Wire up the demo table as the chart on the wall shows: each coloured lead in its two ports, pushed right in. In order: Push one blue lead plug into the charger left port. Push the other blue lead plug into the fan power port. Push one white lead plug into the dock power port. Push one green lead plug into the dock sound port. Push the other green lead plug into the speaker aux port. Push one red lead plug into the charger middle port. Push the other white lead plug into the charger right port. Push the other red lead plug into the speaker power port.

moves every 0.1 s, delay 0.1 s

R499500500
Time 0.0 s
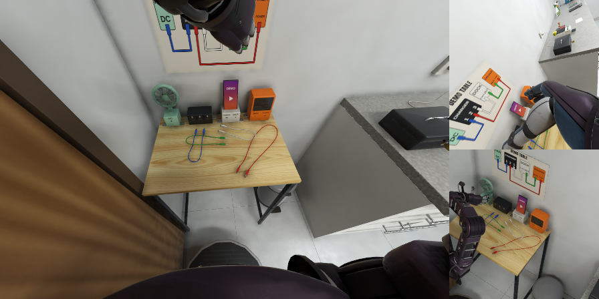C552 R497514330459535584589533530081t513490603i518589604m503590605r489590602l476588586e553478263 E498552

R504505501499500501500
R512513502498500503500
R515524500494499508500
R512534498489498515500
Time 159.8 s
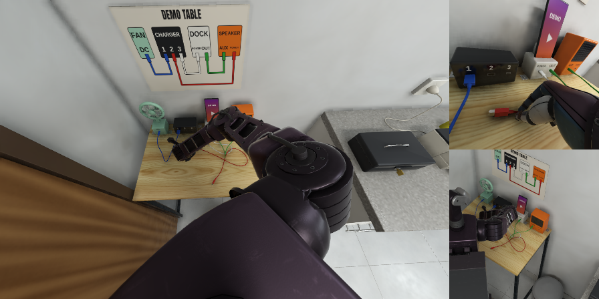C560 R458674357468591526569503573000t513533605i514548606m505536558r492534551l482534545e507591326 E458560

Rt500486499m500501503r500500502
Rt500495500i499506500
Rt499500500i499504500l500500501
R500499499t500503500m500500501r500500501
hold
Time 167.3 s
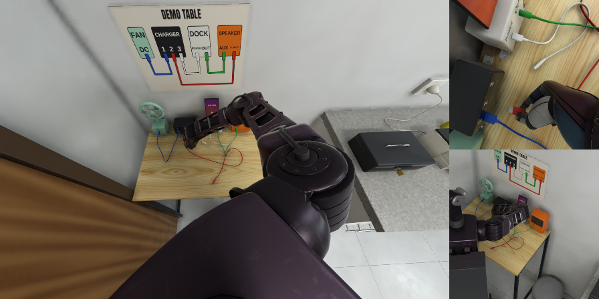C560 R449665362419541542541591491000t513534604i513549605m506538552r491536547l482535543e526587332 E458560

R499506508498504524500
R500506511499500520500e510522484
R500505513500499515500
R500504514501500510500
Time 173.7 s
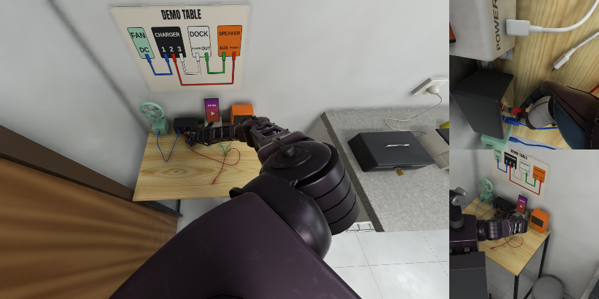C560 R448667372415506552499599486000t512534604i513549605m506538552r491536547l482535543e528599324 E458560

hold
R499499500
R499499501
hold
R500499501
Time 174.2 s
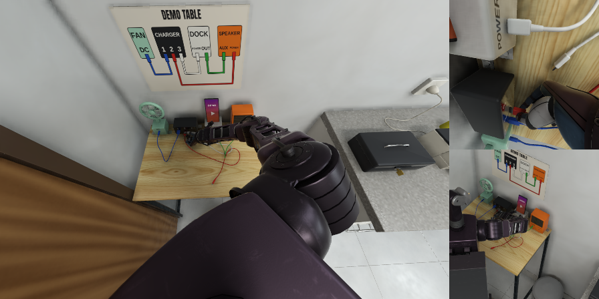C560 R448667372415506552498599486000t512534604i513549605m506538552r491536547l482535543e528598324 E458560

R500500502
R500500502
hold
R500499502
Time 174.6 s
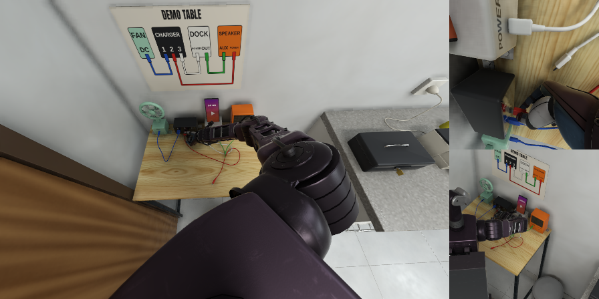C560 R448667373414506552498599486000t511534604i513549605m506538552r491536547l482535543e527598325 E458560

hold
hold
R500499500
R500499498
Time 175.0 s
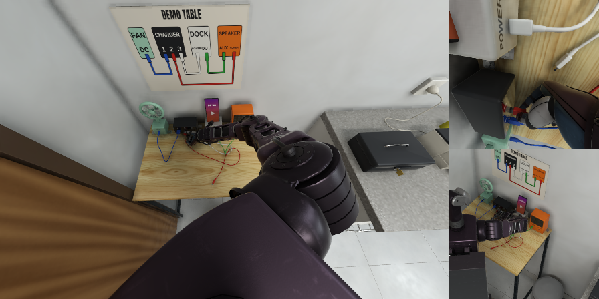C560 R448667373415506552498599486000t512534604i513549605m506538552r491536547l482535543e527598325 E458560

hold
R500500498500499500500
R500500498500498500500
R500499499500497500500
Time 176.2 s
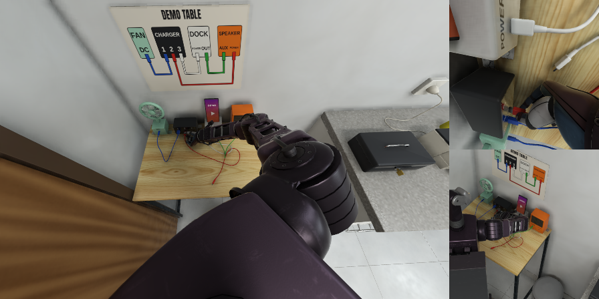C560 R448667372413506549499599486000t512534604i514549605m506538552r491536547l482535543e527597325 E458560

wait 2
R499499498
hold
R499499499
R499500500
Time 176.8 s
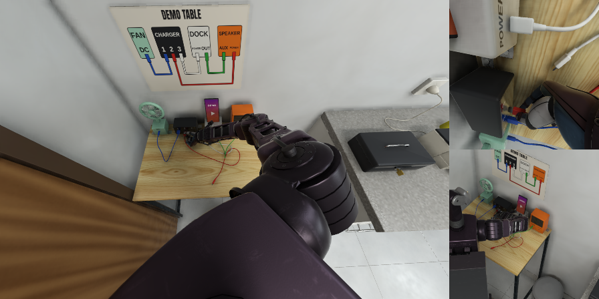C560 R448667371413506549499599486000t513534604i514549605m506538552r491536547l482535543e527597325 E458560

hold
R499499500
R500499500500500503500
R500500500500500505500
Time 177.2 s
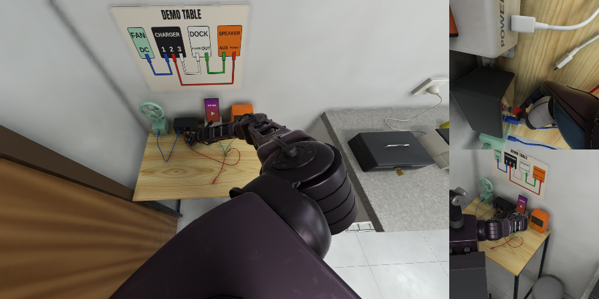C560 R448667372413506549498599486000t512534604i514549605m506538552r491536547l482535543e527597326 E458560

R500500501501500501500
R500499501501500496500
R499498501500500493500
R499498501500500494500
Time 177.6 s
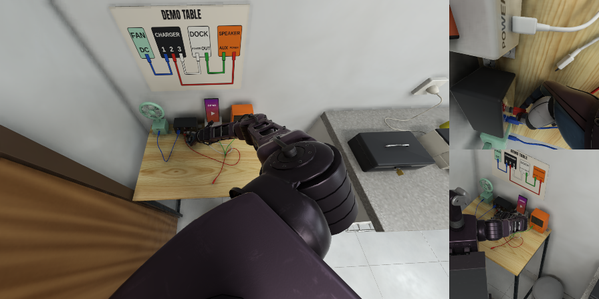C560 R448667372413507549500599486000t512534604i513549605m506538552r491536547l482535543e526596326 E458560

R499499501500500499500
R500500501500500503500
R500500501500500503500
hold
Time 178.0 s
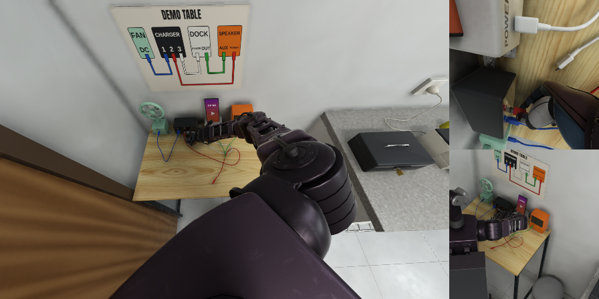C560 R448667373413506548499599486000t512534604i513549605m506538552r491536547l482535543e526596326 E458560

R499499501
hold
hold
R499499502
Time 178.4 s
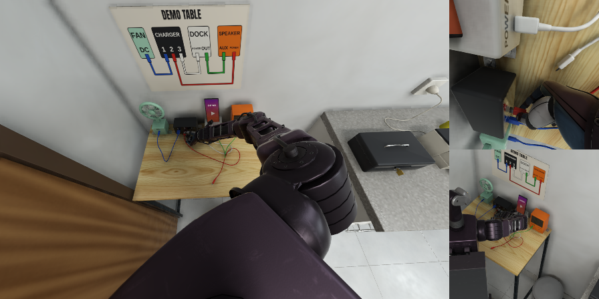C560 R448667373413506548499599486000t512534604i513549605m506538552r491536547l482535543e526596326 E458560

R499499503
R500498503
R500498504
hold
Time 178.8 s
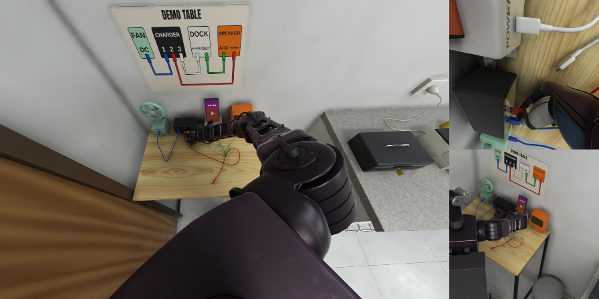C560 R448667373413506548499599486000t511534603i513549605m506538552r491536547l482535543e525596327 E458560

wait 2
R499498504t504519491i504480491
R499497505t504520491i504479491
R499497505i504479490
R499497505i504478490
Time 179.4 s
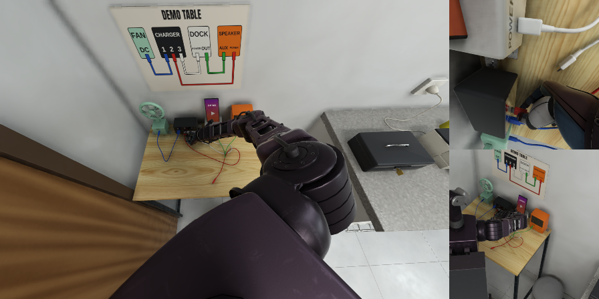C560 R448667374413506548499599486000t510535603i513550605m506538552r491536547l482535543e525595327 E458560

R499498505
hold
hold
hold
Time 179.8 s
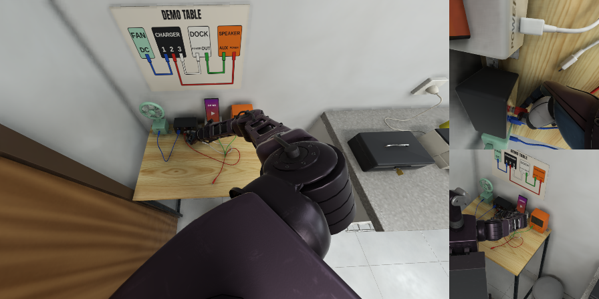C560 R448667374413506548499599486000t510536603i514550605m506538552r491536547l482535543e524595328 E458560

R499497505t507521489i505473486
R499496506t507522488i505473485
R499496507
R500496507
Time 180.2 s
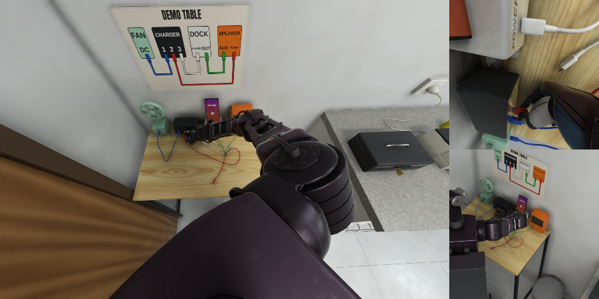C560 R448667374413506548499599485000t510536603i513550605m506538552r491536547l482535543e524594328 E458560

Rt507521489
Ri506472486
hold
hold
R499497507t508524486i507468481
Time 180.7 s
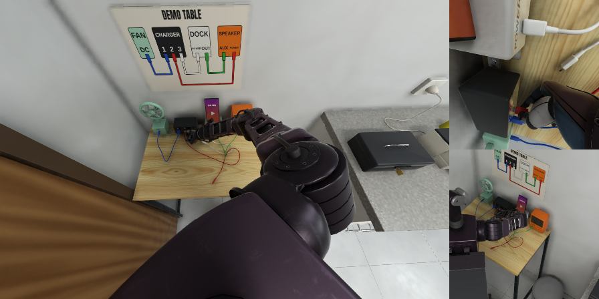C560 R448666375412507548499599485000t510537602i513551605m506538552r491536547l482535543e524594329 E458560

Rt508525486i507467481
R499497508i507467480
hold
R499497508
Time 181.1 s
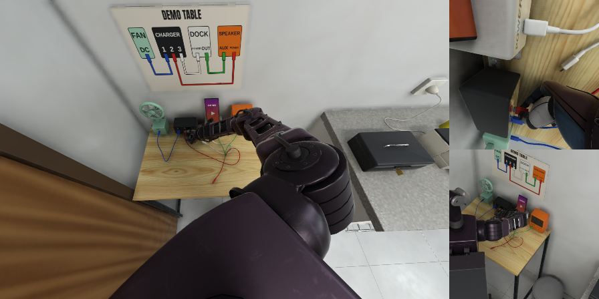C560 R448667375412507548499599485000t509538602i513551605m506538552r491536547l482535543e524593329 E458560

hold
hold
R499497509t509527483i508465477
Rt510528483i509464477
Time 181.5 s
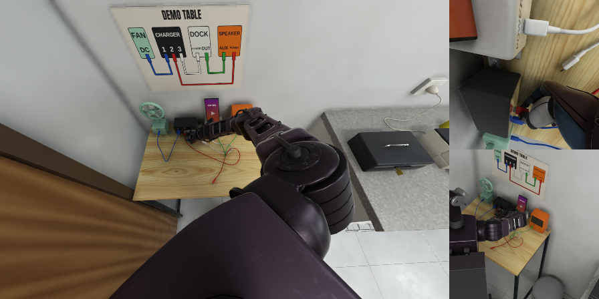C560 R448667375412507548499599485000t509538602i513551605m506538552r491536547l482535543e523593329 E458560

R499497507t508530481i508465478
hold
R499496507
hold
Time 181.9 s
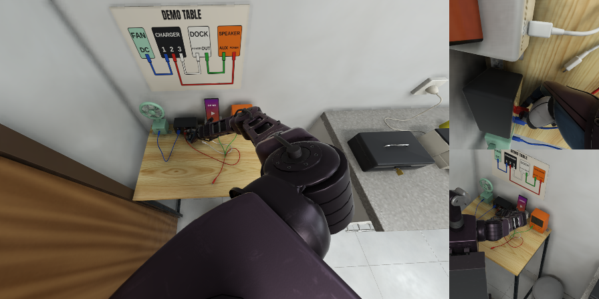C560 R448666376412507548499599485000t509539602i513552605m506538552r491536547l482535543e523593329 E458560

hold
R499500502t507522487i506471485
R500502498t502508497i502489497
R501502497t500499500i500501500
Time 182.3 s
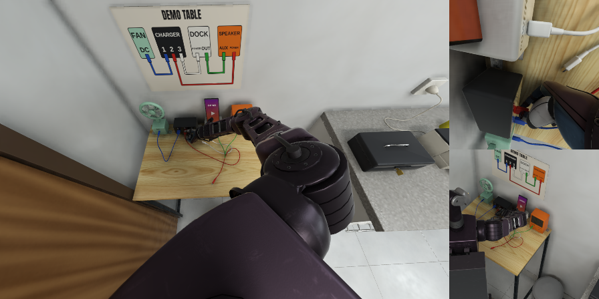C560 R448667376413506548499599486000t509538602i513552605m506538552r491536547l482535543e523593329 E458560

R503500497t500498500i500504500
R507498495t500497499i500506500
R509495492t502488501i500508500m500499504r500500501l501498502
R511488489t503487501i500504500m500498506r500498505l500499502
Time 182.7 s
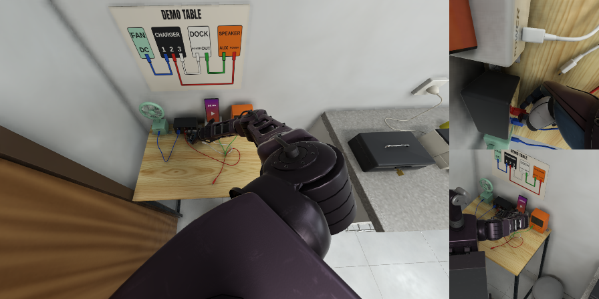C560 R451666373413506549499599486003t509533602i513558605m506538553r491536547l482535543e529595327 E458560

R511482486501500498500t503490502i500499500m500499507r500499504l500498504
R512482486503498489500m500500505
R513485488505496480500t501498501m500500504r500500502l500500501
R512488490507494475500l501500501
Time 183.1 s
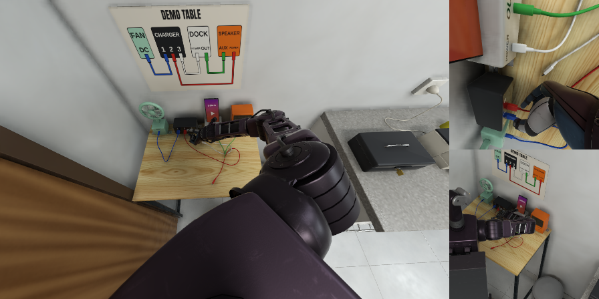C560 R455660369413515547511599489012t512523604i513557605m506536560r491535551l481533547e538594327 E458560

R511493492507493473500r500500502l501500501
R509496493507492472500
R508497494508490472500r500500502l500500501
R507498495508488473500l500500501
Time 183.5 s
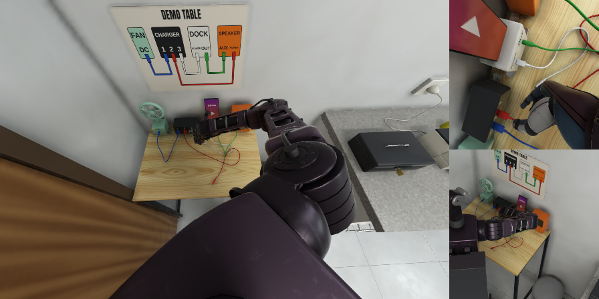C560 R460658365420543541549587502012t512522605i513557605m506536562r491534553l482533548e539587331 E458560

R507498496509486474500l500500501
R507499496509485475500r500500501l500500501
R506500495510484476500
R506501496511483477500l501500501
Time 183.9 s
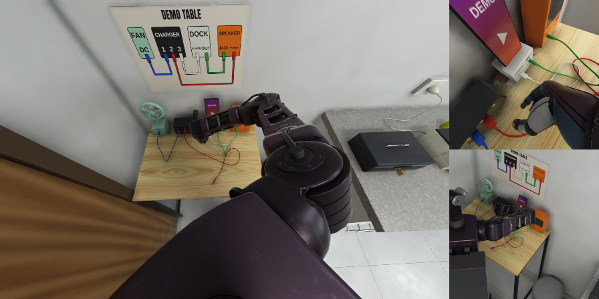C560 R464658364433567533574562526012t512522605i513557605m506536562r491534555l482533549e533584334 E458560

R506502496512482478500
R507503495512482480500e487494503
R507503495513481481500e483488506
R508504495514479483500e482486506
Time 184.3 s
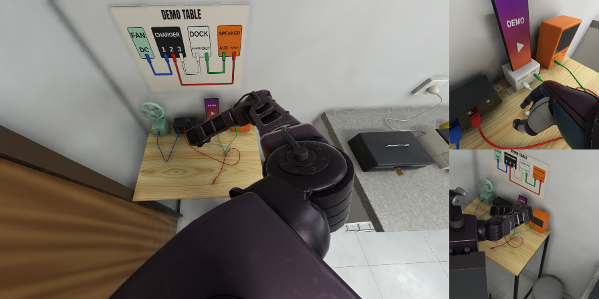C560 R468660362448580530578530555012t512522605i513557605m506536562r491534555l482533550e528583335 E458560

R509506495513478485500e483487505
R509508496510480490500e493492503
R509510495507481494500e490491503
R508513496503486497500e480488502
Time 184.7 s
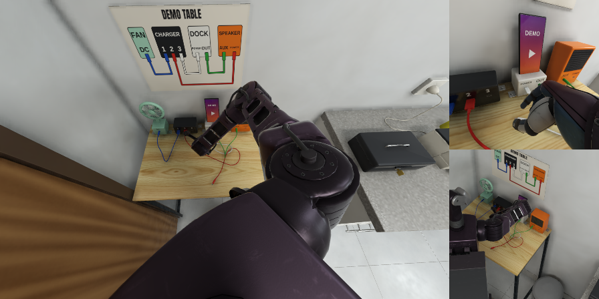C560 R472664360454584528557504582012t512522605i513557605m506536562r491534555l482533550e520576337 E458560

R506513498501492499500e473488500
R503508499500496499500e481493499
R501502499
hold
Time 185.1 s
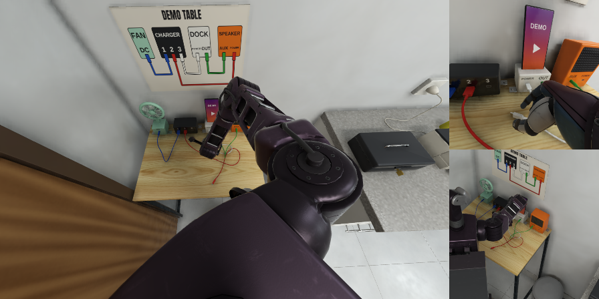C560 R474668360452584525549502587012t512522605i513557605m506536562r491534555l482533550e513574337 E458560

hold
hold
R501501502e498500500
R502504505499499500500e497499500
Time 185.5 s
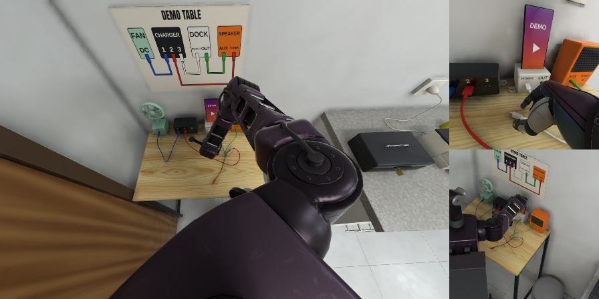C560 R474668360452584525550503587012t512522605i513557605m506536562r491534555l482533550e513574337 E458560

R502508504e497502499
R501510501e496507497
R500510499
R499507499m499501501
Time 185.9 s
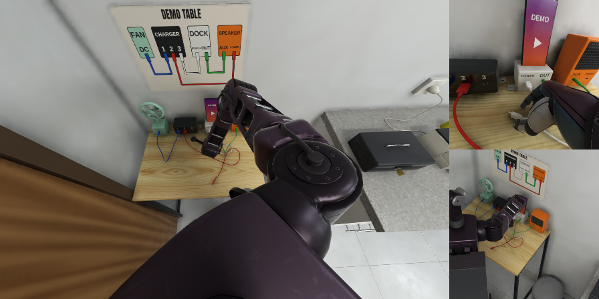C560 R475671362452585523549503587012t512522605i513557605m506536562r491534555l482533550e511574336 E458560

R499505498
R500502499
R500501499
hold
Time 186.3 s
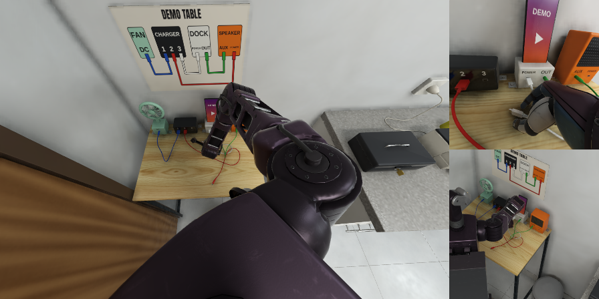C560 R475673362452585524549503587013t512522605i513557605m505537563r491534555l482533550e511577335 E458560

hold
Rt501505500i500495500
hold
Rt501505500i500495500
Rt500505500i500494500
Rt500504500i500495500
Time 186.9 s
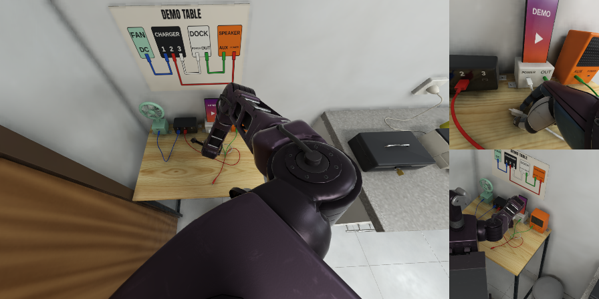C560 R475673362452585524549503587005t513527605i513552606m505537563r491534555l482533550e511577335 E458560

Rt499504500i500494500
Rt500505500i501494500
Rt500505500i501494500
Rt500505499i501493498
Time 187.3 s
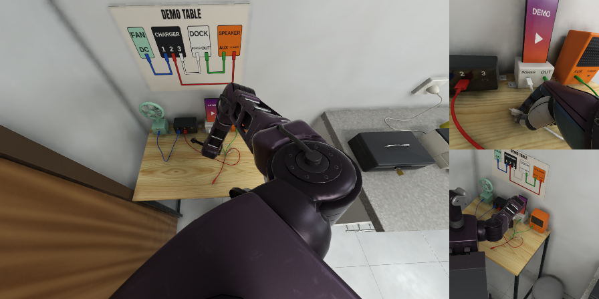C560 R475673362452585524549503587000t513530605i513548606m505537563r491534555l482533550e511577335 E458560

Rt501513496i502485495m501500498r500500498l500500499
Rt502520492i504479491m501500497l500500498
Rt502521491i504478490r500500497
Rm500500497l501500498
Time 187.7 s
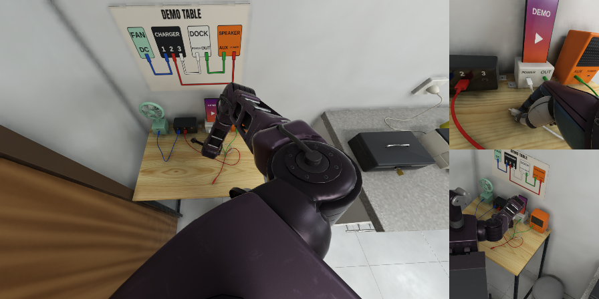C560 R475673362452585523549503587000t513531605i514545606m506537560r491534554l482533548e511577335 E458560

Rr500500498l501500498
Rt502516495i503484494m500500497r500500498
Rt501511497i502489496r500500498l500500498
Rt501512496i502488495m500500497r500500498l500500498
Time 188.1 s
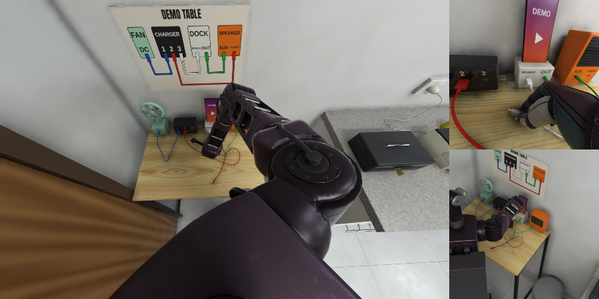C560 R475673362452585523549503587000t513532605i513545606m505537558r491534552l483533546e511577335 E458560

Rt501514495i503485494r500500498
Rt501516494i503483493m500500498r500501498l500501498
Rt502518493i503482492m500500498r500501498
Rt502520492i501480491
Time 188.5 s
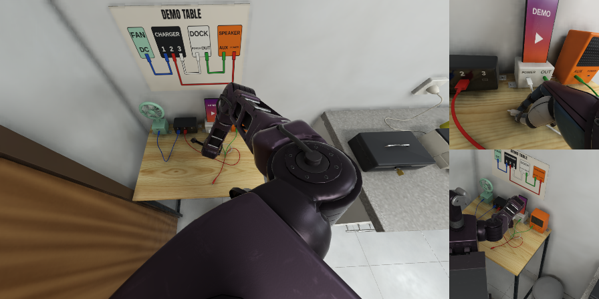C560 R475673361452585523549504587000t513532605i516546606m505537555r492534549l482533544e511577335 E458560

Rt502521491i503478490m500501498r500501498l500501499
hold
R500495499500502500500
R499485499500505500500i503478490e507493504
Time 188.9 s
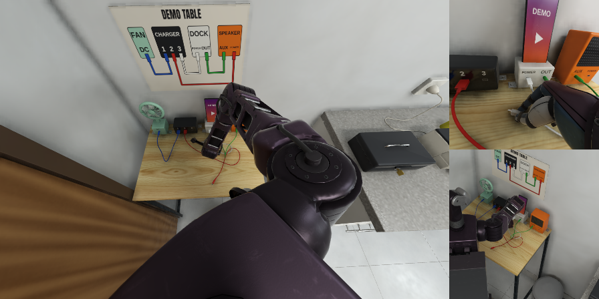C560 R475673362452585523549504587000t512532605i515545606m505538553r492536547l482535543e511577335 E458560

R496479498499510500500t502515495i501483494r500501500e511492505
R494480497498517501500t503510497i501488496e508496503
R492484497495522504500
R491488498492524507500t504512496i499487495
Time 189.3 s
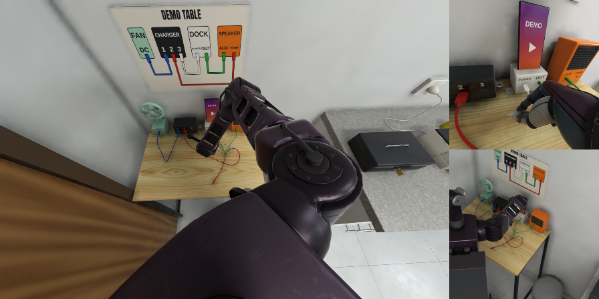C560 R474667361456585529562505579000t510532605i517545606m505538553r492536547l482535543e514574337 E458560

R492492499490523510500t504511497i500489496
R493495498489522513500t504513496i501488495
R494497498489521516500t504515495i501486494
R494498498489519517500t504516494i502484493
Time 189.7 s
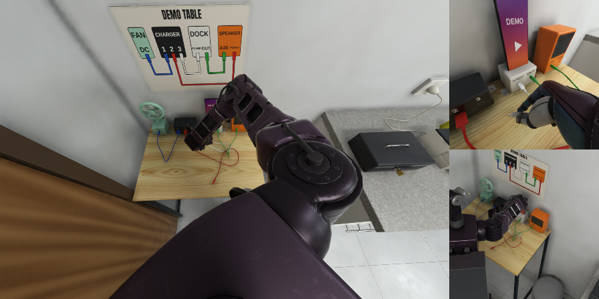C560 R471663361454583532582525551000t510531605i515545606m505538553r492536547l482535543e515573337 E458560

R494499499490518518500t503512496i501489496
R494500499491518520500i502488496
R494501499492517521500m500500501
R494502499493516522500i502486495
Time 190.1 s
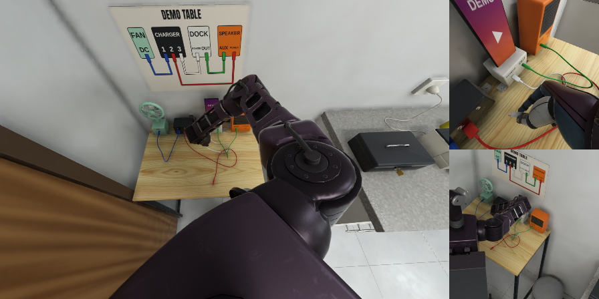C560 R467663361441572536580557517000t509532605i513546606m505538553r492536547l482535543e523574338 E458560

R494503499495514523500
R494503499496513524500t504514495i503485494
R494503500497511526500t504516494i503484493m500500499
R494504501498509527500t504518494i503482493
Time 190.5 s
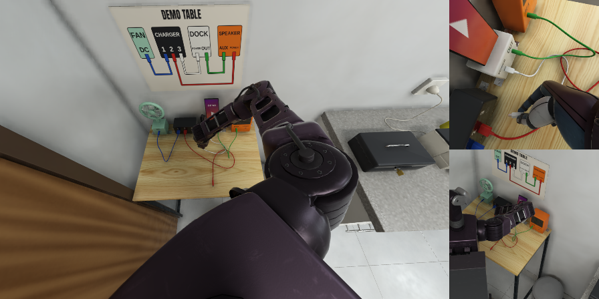C560 R464663361429555544561579499000t509531605i514545606m505538553r492536547l482535543e529578337 E458560

R494505502498506525500t505519493i501482492
R493505502498503522500t507520493i502480491e520526483
R493505502499501520500t508520492e523536473
R496506506500500519500t510520493e520538469
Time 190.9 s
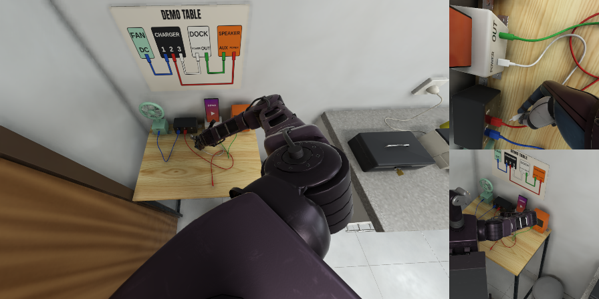C560 R460665363419529550528596490000t505533604i514543606m506538552r492536547l482535543e537587331 E458560

R498507510501500519500e509532473
R497507512501500517500e498522482
R497507513501500512500t510512497i501490496m500500501
R497506512501500507500t512519494i503484492
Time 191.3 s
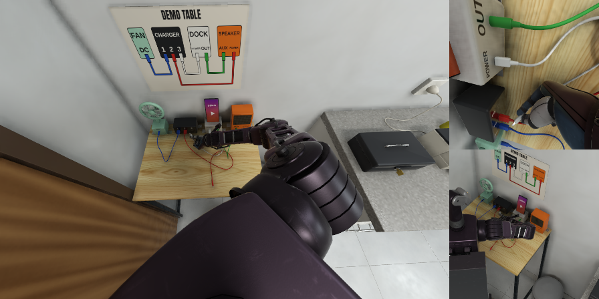C560 R459667367414506551501599490000t502535603i515539604m506538552r492536547l482535543e541600321 E458560

Rt513517495i503487493
R499500501t512511498i501492496
Rt511504501i500502501
Rt507503500i500502502
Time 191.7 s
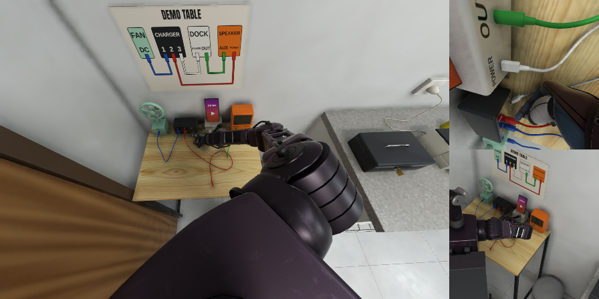C560 R458668371414500551495599490000t507544601i516529599m506539553r492536547l482535543e538601321 E458560

Rt506505499i500499500m500499499
Rt506509497i500494497
Rt507510496i501492495
Rt507512496i501491495
Rt508513495i502492495
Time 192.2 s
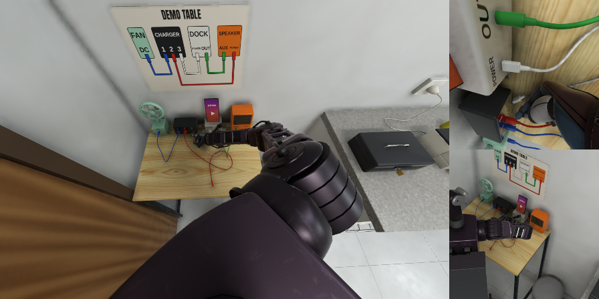C560 R458668371414501551495599490000t507544602i516529600m505539553r492536547l482535543e538601321 E458560

hold
Rt508513495
Ri501495497
hold
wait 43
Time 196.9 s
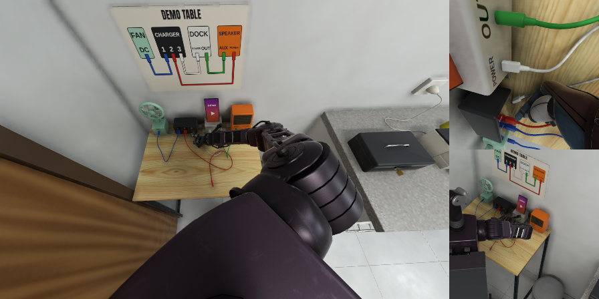C560 R458668371414501551495599490000t506544602i517528599m505539553r492536547l482535543e538601321 E458560

hold
hold
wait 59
R500494495500500496500
R500490492501499491500t507508497i500499499m500499500r500499501l500500501e510492505
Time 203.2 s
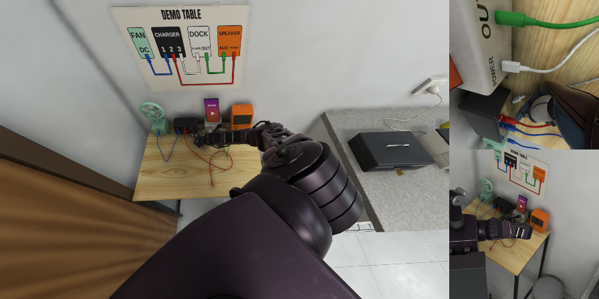C560 R458667370414503551497599490000t506544602i517528599m505539553r492536547l482535543e539600321 E458560

R499490493503497484500t507495501i498511504m500499503r500500503l501499503e505488510
R499492496504496478500t506483502i497521505m500498505r500498506l501498506e496483515
R499494498505496474500t506481502i497523505m500498508r500499504l500499503e488480518
R498496499505495472500i497522505l500500502e482482517
